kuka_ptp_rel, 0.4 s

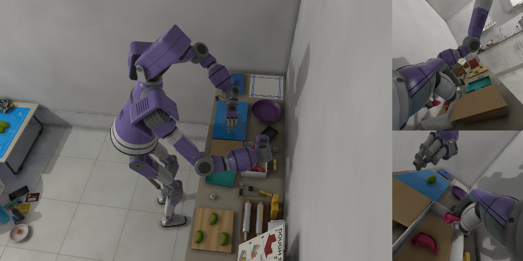R joints 49 28 -16 67 82 -76 -73, 537 -190 86, 9 26 -96, 32 90 28, 15, tips 15 32 124, 24 63 125, 6 62 125, -10 41 63. L joints 91 26 -116 77 6 46 61, 398 -76 125, -22 -60 -77, 9 77 -63, 4, tips 15 -33 124, 15 -61 126, 6 -44 75, -10 -40 66. Torso joints 496. Base. Camera 74 -1239 1631, 8 62 -78, 98 -19 -5

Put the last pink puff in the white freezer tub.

R: PTP_REL {A1 0.02, A2 -0.47, A3 -0.12, A4 -1.21, A5 -0.11, A6 0.42, A7 -1.04}
R: GRIP(13.3)
L: PTP_REL {A1 -0.01, A2 -0.02, A3 0.00, A4 -0.06, A5 0.00, A6 0.04, A7 0.01}
L: GRIP(4.6)
